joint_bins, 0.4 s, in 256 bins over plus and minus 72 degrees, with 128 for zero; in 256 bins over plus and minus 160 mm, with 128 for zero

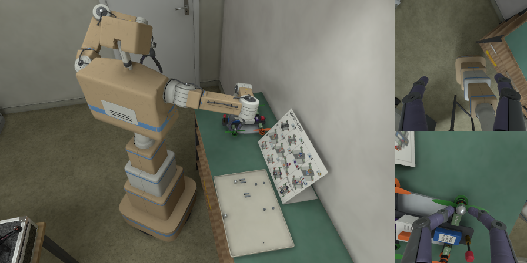R joints 60 78 -78 107 -75 -11 -14, 278 -478 81, 0 0 -100, -66 75 0, 26, tips 0 -22 146, 0 21 146. L joints 125 12 -117 100 -65 29 -94, 383 144 280, 0 0 -100, 0 -100 0, 126, tips 0 75 146, 0 -74 147. Torso joints 620. Base. Camera -794 -727 1293, 60 28 -75, 41 -91 -1

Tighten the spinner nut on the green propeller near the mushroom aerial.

133 128 122 128 129 129 43 53 128 128 128 128 128 128 128 128 128 128 128 128 128 255 128 128 128 128 128 128 128 128 128 128
